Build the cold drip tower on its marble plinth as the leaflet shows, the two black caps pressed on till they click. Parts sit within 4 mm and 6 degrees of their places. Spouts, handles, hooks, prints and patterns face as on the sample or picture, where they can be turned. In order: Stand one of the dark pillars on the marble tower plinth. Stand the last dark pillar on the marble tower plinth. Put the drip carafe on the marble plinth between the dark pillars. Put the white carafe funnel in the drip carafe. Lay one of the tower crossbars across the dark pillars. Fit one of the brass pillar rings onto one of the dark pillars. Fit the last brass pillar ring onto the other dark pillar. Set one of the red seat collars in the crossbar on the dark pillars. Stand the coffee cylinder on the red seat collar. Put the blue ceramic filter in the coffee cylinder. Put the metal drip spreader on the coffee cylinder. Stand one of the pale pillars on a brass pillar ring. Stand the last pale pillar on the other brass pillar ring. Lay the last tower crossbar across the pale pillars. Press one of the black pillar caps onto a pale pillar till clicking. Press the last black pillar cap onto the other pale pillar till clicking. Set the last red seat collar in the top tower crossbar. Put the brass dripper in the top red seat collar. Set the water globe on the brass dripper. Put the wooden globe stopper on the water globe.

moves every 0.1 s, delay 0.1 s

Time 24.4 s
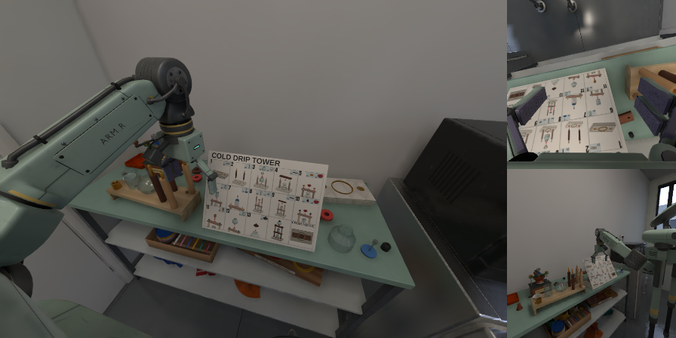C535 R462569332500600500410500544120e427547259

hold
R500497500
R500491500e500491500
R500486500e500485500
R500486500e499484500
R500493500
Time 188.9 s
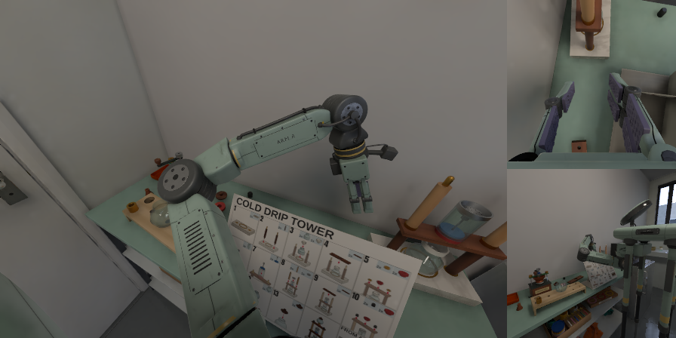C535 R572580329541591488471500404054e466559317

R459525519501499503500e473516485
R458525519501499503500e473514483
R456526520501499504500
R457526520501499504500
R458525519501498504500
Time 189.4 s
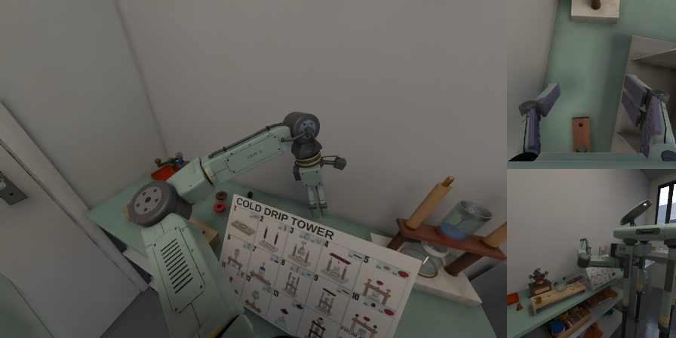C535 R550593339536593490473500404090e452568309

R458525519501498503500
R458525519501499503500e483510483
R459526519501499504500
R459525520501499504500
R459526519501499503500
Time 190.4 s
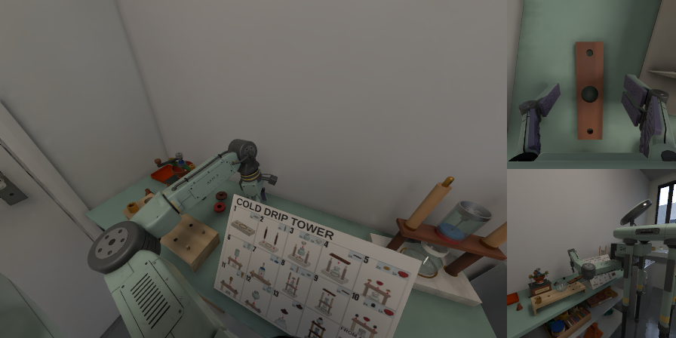C535 R510620358527596493476500403090e437583294

R495508503
hold
hold
hold
hold
hold
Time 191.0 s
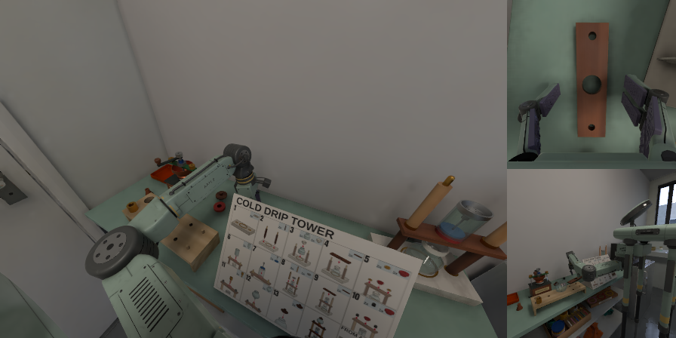C535 R505625360526596494477500403090e436584293

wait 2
R500505499
R500511499500501501478
R500515499
R500515500
R500514500
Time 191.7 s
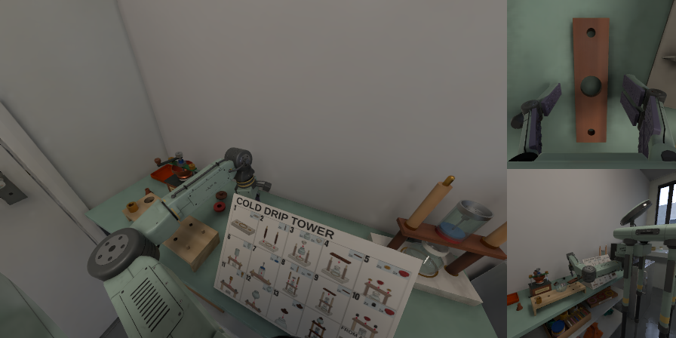C535 R505629360525597494476500403084e436586293

R500511500
R500506500
hold
hold
R500500500500500500472
hold
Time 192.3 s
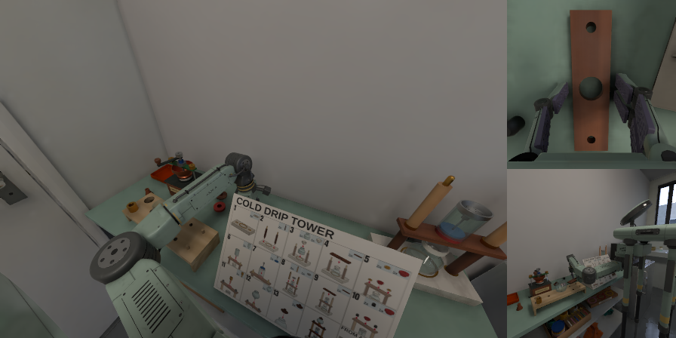C535 R505633360525597494476500403068e436589292

hold
hold
hold
hold
hold
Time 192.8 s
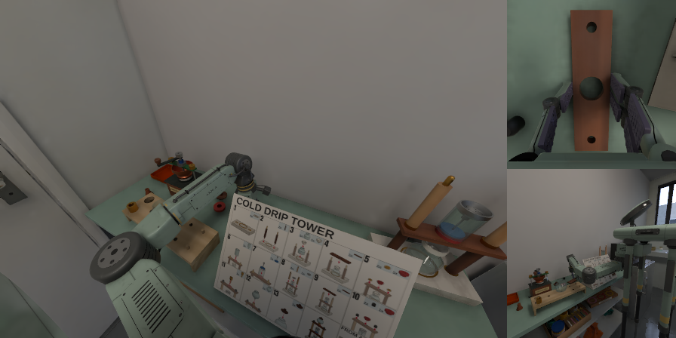C535 R505633360525597494476500403054e436589292

hold
R500498500
R500491500e499491500
R500482500
R501469499
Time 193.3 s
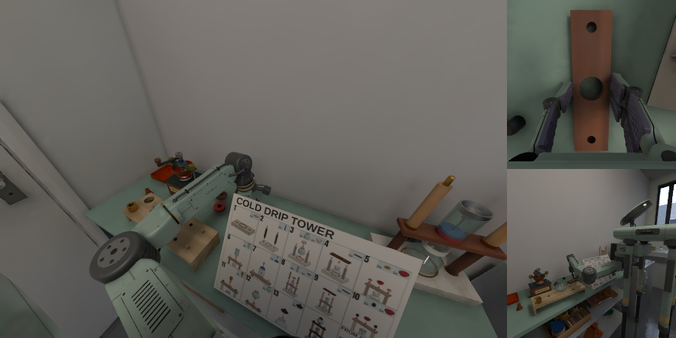C535 R505632360525597494476500403053e436588292

R504458499
R508451498
R512447495e507470509
R518447493e509468510
R521449492e511469510
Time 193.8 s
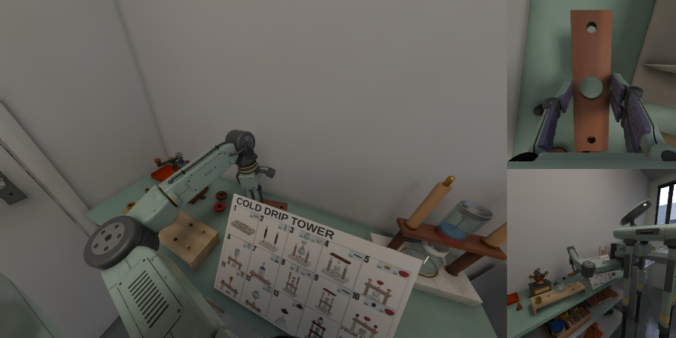C535 R507613359525597494477500403053e438576295

R525451491e513469510
R527452490500501499500e514457505
R530453489e516457505
R531455488e518466507
R535457487500501500500e522472511
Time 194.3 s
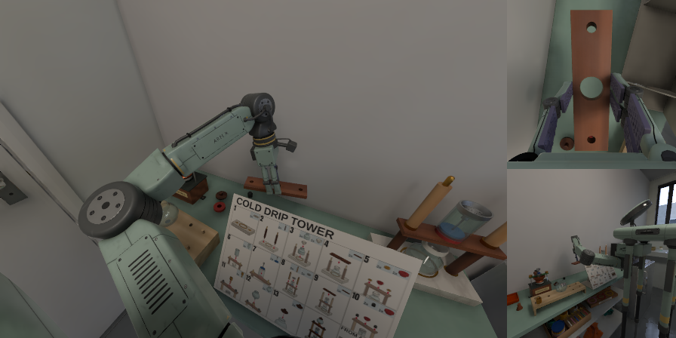C535 R521584354525597494476500403053e444557299

R537460486e524473511
R539462485e526474511
R541464485500501499500e529480514
R544468484e531483515
R547471483e534481513
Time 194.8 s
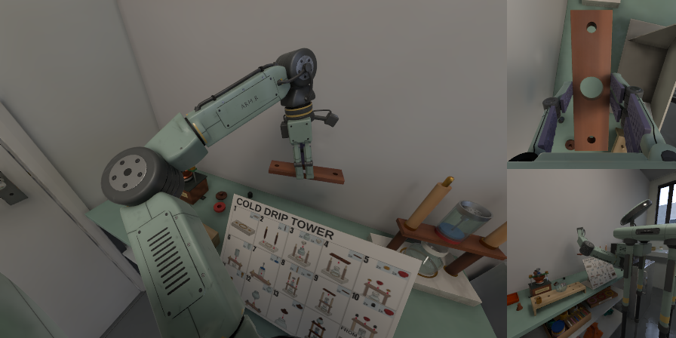C535 R541563346525597493474500403053e458543305

R548475483e534479509
R548477482500501499500e536479508
R549479482e537480507
R550480481500501499500e540486509
R551481481e543488509
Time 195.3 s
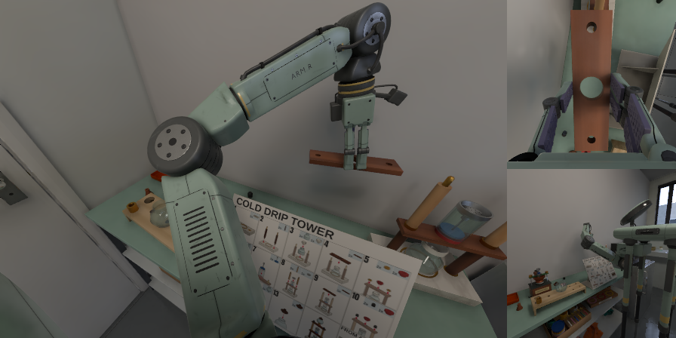C535 R566550337525597493473500404053e476532310

R549483481500502500500e546494510
R551484481e549498510
R551486481e548494504
R552488480501501499500
R551490480501501499500
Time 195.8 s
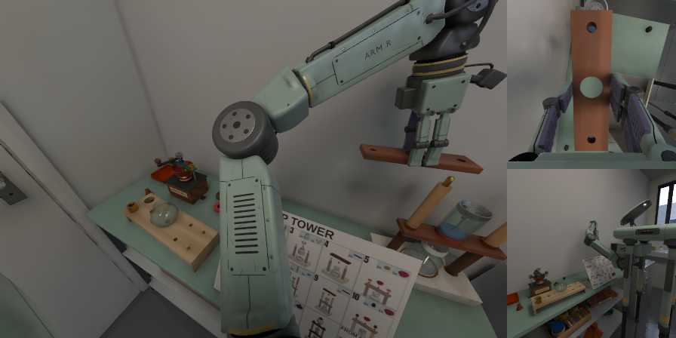C535 R593541327524597492471499404053e502528315

R552494479500501499500e551499496
R552499480500501499500e551503496
R550506481
R542511484501501500500
R529515489
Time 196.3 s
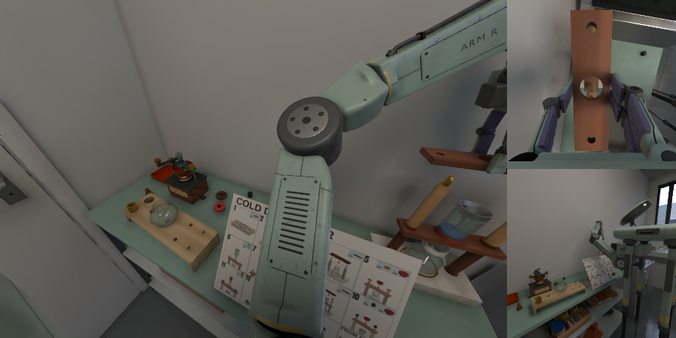C535 R619539316524597492469499405053e528527312

R517514495
R506509499
hold
hold
hold
